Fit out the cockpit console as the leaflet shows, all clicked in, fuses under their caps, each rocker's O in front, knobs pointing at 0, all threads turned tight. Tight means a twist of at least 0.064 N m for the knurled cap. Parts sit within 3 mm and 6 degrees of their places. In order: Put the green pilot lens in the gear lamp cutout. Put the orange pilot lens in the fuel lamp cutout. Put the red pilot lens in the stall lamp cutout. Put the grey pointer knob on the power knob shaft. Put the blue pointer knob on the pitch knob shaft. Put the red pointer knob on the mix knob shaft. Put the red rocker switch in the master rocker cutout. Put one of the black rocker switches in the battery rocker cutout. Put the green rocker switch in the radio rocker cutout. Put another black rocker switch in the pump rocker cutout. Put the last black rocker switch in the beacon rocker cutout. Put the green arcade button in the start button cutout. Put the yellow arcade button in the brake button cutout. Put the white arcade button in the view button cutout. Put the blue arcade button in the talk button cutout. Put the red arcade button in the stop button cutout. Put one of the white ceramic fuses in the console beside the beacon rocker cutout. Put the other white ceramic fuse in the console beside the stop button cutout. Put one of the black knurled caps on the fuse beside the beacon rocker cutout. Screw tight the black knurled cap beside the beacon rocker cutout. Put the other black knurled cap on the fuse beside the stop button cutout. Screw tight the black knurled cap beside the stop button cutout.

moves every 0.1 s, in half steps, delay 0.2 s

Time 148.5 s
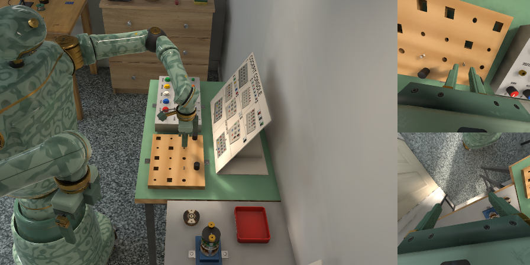C543 R443679369501600501526499597110e378633337 L498733489500600500498500600025e467664553

L498528502
L498518500
L500506500
L500500500
hold
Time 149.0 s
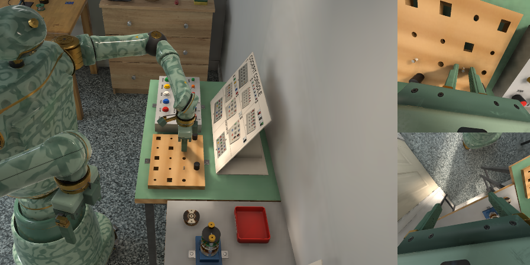C543 R443679369501600501526499597110e378633337 L497740489500600500497500600025e467668553

hold
L498498500500500500497
hold
L500500500500500500497
hold
L500500500500500500497
